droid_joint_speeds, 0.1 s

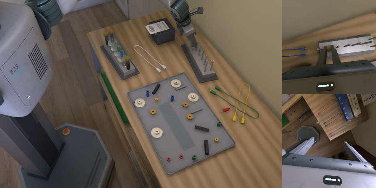R joints 22 131 -9 117 131 -87 15, 332 -501 1228, 0 0 -100, 0 -100 0, 128. L joints 98 71 -122 94 -114 52 64, 629 607 844, 37 21 -91, 49 -87 0, 18. Torso joints 698. Base. Camera 644 -458 1789, -17 57 -80, 97 26 -2

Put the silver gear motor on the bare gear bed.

[0.00, 0.00, 0.00, 0.00, 0.00, 0.00, 0.00, 0.00, 0.00, 0.00, 0.00, 0.00, 0.00, 0.00, 0.00, 1.00, 0.000, 0.000, 0.000, 0.00]
